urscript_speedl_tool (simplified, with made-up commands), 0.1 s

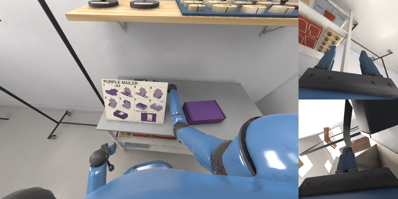R -48 546 573, -98 3 19, -1 98 -17, 0. L -272 748 162, -15 91 38, -93 0 -37, 62. Base. Head -12 51. Camera 1516, 0 78 62, 100 0 0

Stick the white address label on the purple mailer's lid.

right: speedl(in_tool([0.000, 0.000, 0.000, 0.00, 0.00, 0.00]), a=5)
right: rq_move(255)
left: speedl(in_tool([0.000, 0.000, 0.000, 0.00, 0.00, 0.00]), a=5)
left: rq_move(86)
set_base([0.000, 0.000, 0.00])
set_head([0.00, 0.00])
